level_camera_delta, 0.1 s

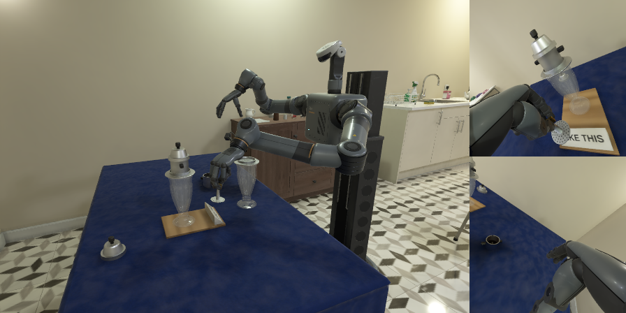R -27 182 1415, 0 100 0, -98 0 -19, 96, tips 17 -13 122, 29 106 124, 6 107 125, -18 107 121. L -61 344 839, -16 98 -9, 61 17 77, 0, tips 15 -41 123, 24 -57 125, 6 -56 124, -13 -42 56. Base. Camera 1232, 0 28 96, 100 1 0

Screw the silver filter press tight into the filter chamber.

R500500500 L484499561501519502500t507463479i498522490m500518489r500500500 B500500500
